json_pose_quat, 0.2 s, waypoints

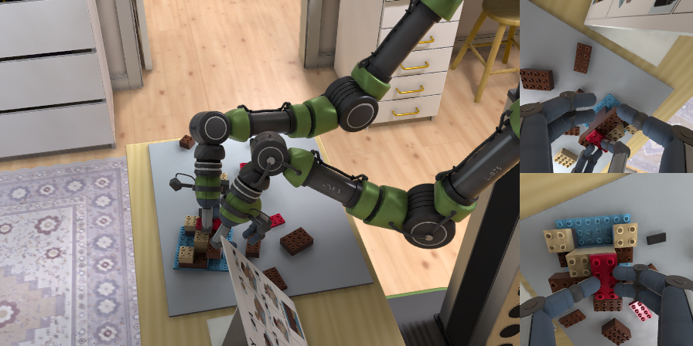R 655 -42 79, 2 0 -100, -22 -97 0, 15, tips 0 -16 128, 12 16 130, -12 16 130. L 601 78 129, 0 0 -100, 91 42 0, 24, tips 0 21 129, 12 -20 130, -12 -20 131. Base. Camera 733 989 1200, -14 -72 -68, -98 18 0
{"right": {"position": [0.655, -0.042, 0.079], "rotation": [0.000, -0.994, 0.113, -0.009], "gripper": 0.015, "thumb": [0.000, -0.016, 0.128], "index": [0.012, 0.016, 0.130], "middle": [-0.012, 0.016, 0.130]}, "left": {"position": [0.601, 0.078, 0.129], "rotation": [0.001, 0.539, 0.842, -0.001], "gripper": 0.024, "thumb": [0.000, 0.021, 0.129], "index": [0.012, -0.020, 0.130], "middle": [-0.012, -0.020, 0.131]}, "base": [0.000, 0.000, 0.000]}

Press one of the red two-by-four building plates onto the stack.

{"right": {"position": [0.654, -0.042, 0.062], "rotation": [-0.019, -0.993, 0.113, -0.006], "gripper": 0.000, "thumb": [0.000, -0.004, 0.122], "index": [0.012, 0.007, 0.125], "middle": [-0.012, 0.007, 0.125]}, "left": {"position": [0.602, 0.078, 0.128], "rotation": [0.000, 0.539, 0.842, -0.001]}}
